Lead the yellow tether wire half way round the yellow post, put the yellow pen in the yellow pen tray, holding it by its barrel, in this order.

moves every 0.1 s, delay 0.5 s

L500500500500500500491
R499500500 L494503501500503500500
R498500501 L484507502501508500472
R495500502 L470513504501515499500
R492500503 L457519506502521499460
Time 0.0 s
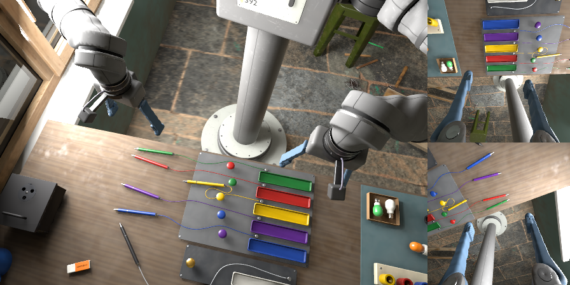C567 R449666338500600500409500541124e406613409 L557661299500600500409500541124e638609316

R490500504 L445525508502527498462
R487500506 L437529509503530498466
R485500507 L433531510502532498500e429528485
R484500507 L432533510502533498472e427531491
R483500507 L433534510502534498500e426533497
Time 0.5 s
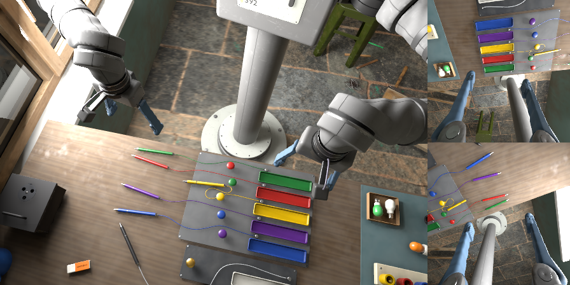C567 R448666338500600500409500541124e406613409 L551664300501600501414500551101e634610314

R482500507 L433535509501534498489e426533503
R483500508 L434537509501534497500e426535509
R484500508 L436540509500534497500
R486500507 L441542508500533497500
R487500506 L450544507499530498500
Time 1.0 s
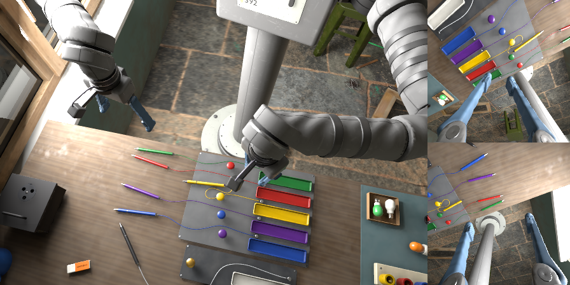C567 R442666341500600500409500541124e404613414 L524676304506600504444500583031e607619307

R490500504 L463540505499525499500
R492500503 L477535503499519499500
L488524500499512500500
hold
L499505499499503501500
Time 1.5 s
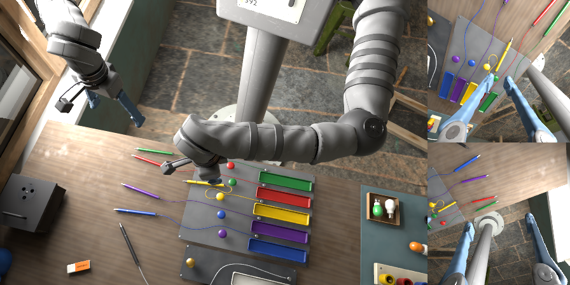C567 R435666344500600500409500541124e402614419 L498692308513599502490499600026e575633312

hold
hold
hold
L498510500
L496520500
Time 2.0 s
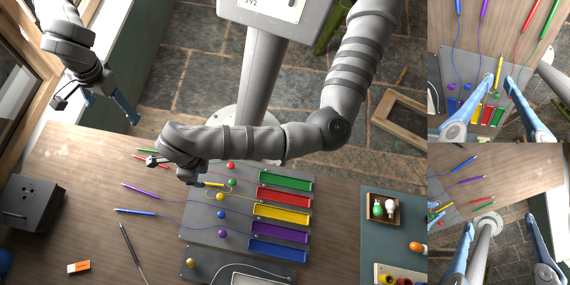C567 R433666345500600500409500541124e401614421 L490704310514599499512499599026e563643319

L496528500e494520511
L497530500
L499526500
L499521500
L500513500
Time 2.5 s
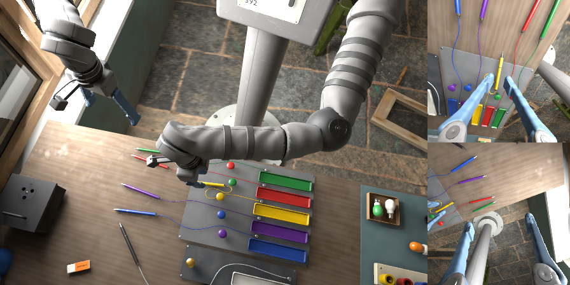C567 R433666345500600500409500541124e401614421 L489705309514599498513500599026e564644319

L500508500
hold
hold
L500504500500499500490
L500504500500499500490
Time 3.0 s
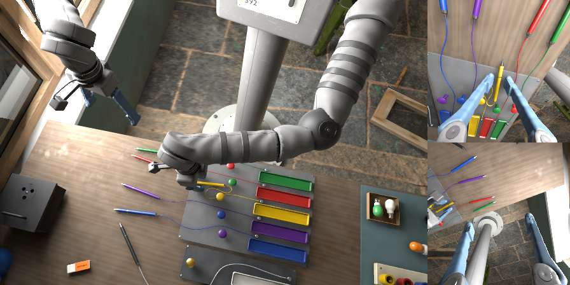C567 R433666345500600500409500541124e401614421 L488716309514599499513500599026e562651323

L500504500500499500490
hold
L501503500500500500492
L501503500500500500492
L501502500500500499491
hold
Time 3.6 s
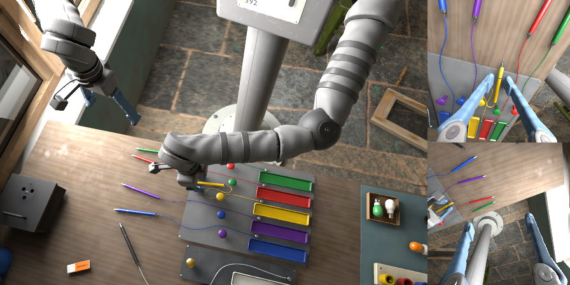C567 R433666345500600500409500541124e401614421 L488717309513599498513500599017e562652323

hold
L501502500500500500500
hold
hold
hold
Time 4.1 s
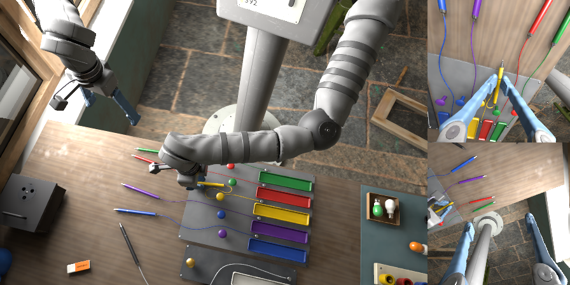C567 R433666345500600500409500541124e401614421 L488717309514599498513500599008e562652323

L492493501500499500500
L482485502500498500500
L462483502500495501500
L447486501500492504500
L436489498500490509500
L433488493499488514500
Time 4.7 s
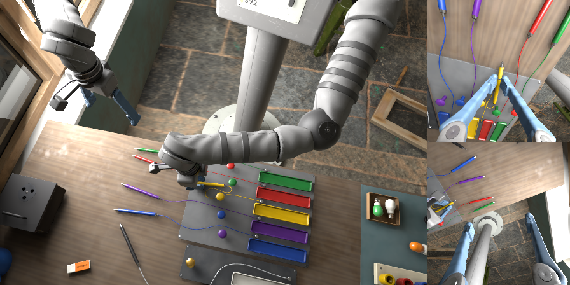C567 R433666345500600500409500541124e401614421 L488717309513599498513500599008e562652323

R500500500 L437485487498487520500
L444483481497486525500
L455480474496486529500
L466480469495486530500
L475481461494484527500
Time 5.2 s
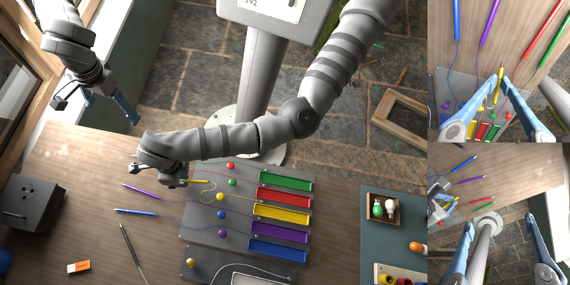C567 R433666345500600500409500541124e401614421 L473712310511599501505499600008e547646329

L483483453494482524500
L493488443495478517500
L504492436496475512500
L515494434497472507500
L524494436497470504500
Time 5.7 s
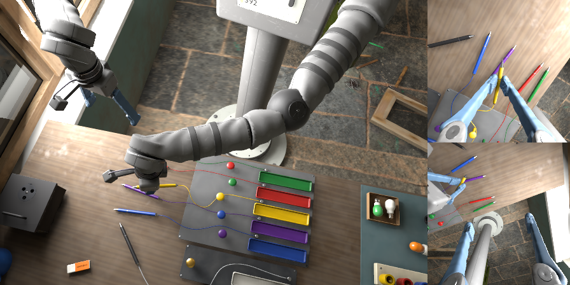C567 R433666345500600500409500541124e401614421 L451705303478598497485500599008e544644331

L532494439498468502500
L538494443498468501500
L543491448499468500500e510488490
L547488454499468499500
L552483460500468499500
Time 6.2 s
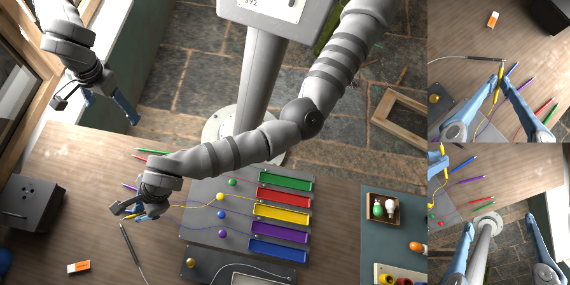C567 R433666345500600500409500541124e401614421 L448701280460589481455499589008e551645326

L556479466500469499500
L559476474501469499500
L561474481503469499500
L560475490505469499500e525490487
L559478496507469499500
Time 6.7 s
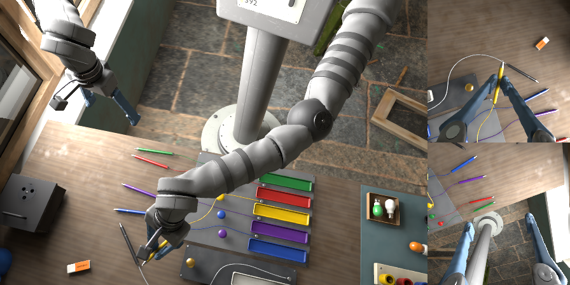C567 R433666345500600500409500541124e401614421 L463698256472588463420500560008e554640323

L557484501509469499500
L555490504510470499500
L553497506512470500500
L551502508513471502500
L549508509514472504500
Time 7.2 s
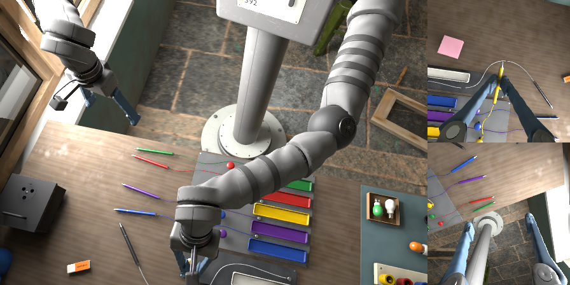C567 R433666345500600500409500541124e401614421 L488688245491590456402499518008e565638317

L548513511515473505500
L547518513516473507500
L547521515516474509500
L547526517516475511500
L547530520515475512500
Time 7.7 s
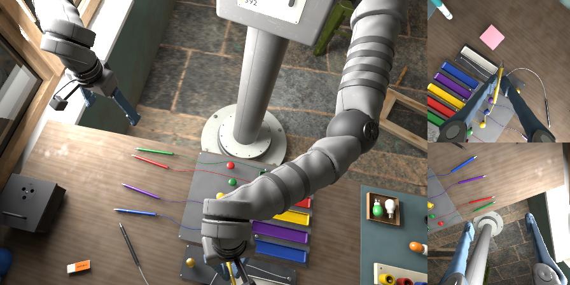C567 R433666345500600500409500541124e401614421 L511684246507595469403499474008e574636313

L547535524514476512500
L546538529511476511500
L543537537508476509500
L537533545505476506500
L527526553503477503500
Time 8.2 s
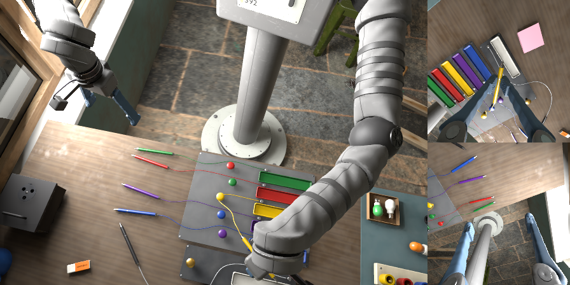C567 R433666345500600500409500541124e401614421 L531691251504600493421499439008e589641311

L517519557502478501500
L506512549501483501500
L498505538501488501500e528482503
L496502524501492500500e520469494
L498501513e513470492
